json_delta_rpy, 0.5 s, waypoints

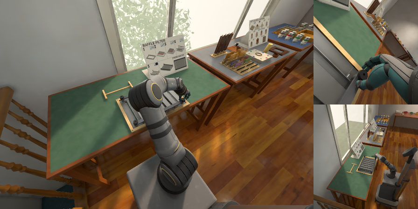R 399 -326 50, -1 1 -100, 3 -100 -1, 36, tips 12 15 104, 20 63 105, 6 64 106. Base. Camera 7 120 651, 56 -33 -76, -51 -86 0

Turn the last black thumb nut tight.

{"arm": {"position": {"x": 1.1, "y": 0.5, "z": 1.5}, "rotation": {"roll": -0.6, "pitch": -0.5, "yaw": 21.5}, "grip": 0.24, "thumb": {"thumb_x": 0.1, "thumb_y": 6.7, "thumb_z": 0.0}, "index": {"index_x": 0.0, "index_y": -7.7, "index_z": 0.0}, "middle": {"middle_x": 0.0, "middle_y": -10.6, "middle_z": 0.0}}, "base": {"forward": 0.1, "left": 0.0, "turn_left": 0.0}}
